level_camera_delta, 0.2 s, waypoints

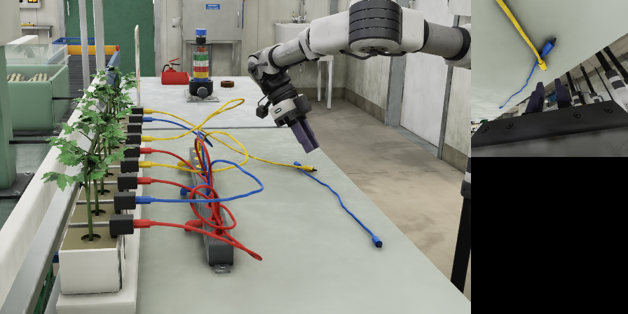R 184 367 1324, 50 81 -29, 51 0 86, 22. Base. Camera 432, 0 29 96, 100 -2 0

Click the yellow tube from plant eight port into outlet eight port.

R501503498500504500500 B500500500
